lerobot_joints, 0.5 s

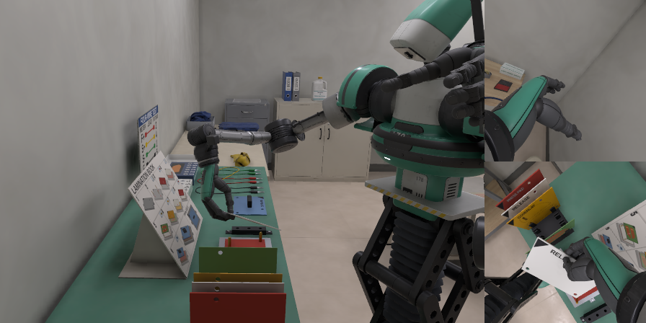R joints 44 45 -37 82 81 -98 30, 440 -228 204, -68 37 -63, 72 17 -67, 0, tips 19 62 112, 21 71 126, 4 70 125, -13 72 121, -28 80 110. L joints 40 24 11 128 1 -92 87, 507 375 585, 93 -21 -29, -25 -97 -8, 96, tips 15 12 123, 21 -106 124, 4 -106 125, -13 -107 122, -28 -104 102. Torso joints 424. Base. Camera 912 710 623, -45 -85 -26, -89 46 2
{"right_j1.pos": 44.1, "right_j2.pos": 45.0, "right_j3.pos": -36.5, "right_j4.pos": 82.5, "right_j5.pos": 81.1, "right_j6.pos": -98.2, "right_j7.pos": 30.4, "right_grip.pos": 0, "right_thumb_x.pos": 18.8, "right_thumb_y.pos": 62.1, "right_thumb_z.pos": 112.0, "right_index_x.pos": 21.4, "right_index_y.pos": 71.3, "right_index_z.pos": 126.3, "right_middle_x.pos": 3.6, "right_middle_y.pos": 70.4, "right_middle_z.pos": 125.4, "right_ring_x.pos": -12.6, "right_ring_y.pos": 71.6, "right_ring_z.pos": 121.2, "right_little_x.pos": -28.1, "right_little_y.pos": 80.5, "right_little_z.pos": 109.6, "left_j1.pos": 39.7, "left_j2.pos": 23.9, "left_j3.pos": 10.6, "left_j4.pos": 128.0, "left_j5.pos": 1.1, "left_j6.pos": -92.4, "left_j7.pos": 86.9, "left_grip.pos": 100, "left_thumb_x.pos": 15.0, "left_thumb_y.pos": 12.0, "left_thumb_z.pos": 123.1, "left_index_x.pos": 21.1, "left_index_y.pos": -105.6, "left_index_z.pos": 124.2, "left_middle_x.pos": 4.0, "left_middle_y.pos": -106.2, "left_middle_z.pos": 125.3, "left_ring_x.pos": -12.6, "left_ring_y.pos": -106.9, "left_ring_z.pos": 121.5, "left_little_x.pos": -28.1, "left_little_y.pos": -104.4, "left_little_z.pos": 102.2, "t1.pos": 424.1, "forward.pos": 0.0, "left.pos": 0.0, "turn_left.pos": 0.0}

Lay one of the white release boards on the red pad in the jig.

{"right_j1.pos": 43.6, "right_j2.pos": 42.5, "right_j3.pos": -40.1, "right_j4.pos": 67.1, "right_j5.pos": 78.9, "right_j6.pos": -102.0, "right_j7.pos": 36.0, "right_grip.pos": 0, "right_thumb_x.pos": 20.9, "right_thumb_y.pos": 74.3, "right_thumb_z.pos": 102.7, "right_index_x.pos": 21.2, "right_index_y.pos": 60.9, "right_index_z.pos": 124.1, "right_middle_x.pos": 3.9, "right_middle_y.pos": 62.3, "right_middle_z.pos": 122.8, "right_ring_x.pos": -12.5, "right_ring_y.pos": 70.3, "right_ring_z.pos": 121.1, "right_little_x.pos": -28.0, "right_little_y.pos": 80.5, "right_little_z.pos": 109.6, "left_j1.pos": 39.7, "left_j2.pos": 23.9, "left_j3.pos": 10.6, "left_j4.pos": 128.0, "left_j5.pos": 1.1, "left_j6.pos": -92.3, "left_j7.pos": 86.9, "left_grip.pos": 100, "left_thumb_x.pos": 15.0, "left_thumb_y.pos": 11.9, "left_thumb_z.pos": 123.1, "left_index_x.pos": 21.1, "left_index_y.pos": -105.6, "left_index_z.pos": 124.2, "left_middle_x.pos": 4.0, "left_middle_y.pos": -106.2, "left_middle_z.pos": 125.3, "left_ring_x.pos": -12.6, "left_ring_y.pos": -106.9, "left_ring_z.pos": 121.5, "left_little_x.pos": -28.2, "left_little_y.pos": -104.4, "left_little_z.pos": 102.2, "t1.pos": 424.2, "forward.pos": 0.1, "left.pos": 0.1, "turn_left.pos": 0.0}
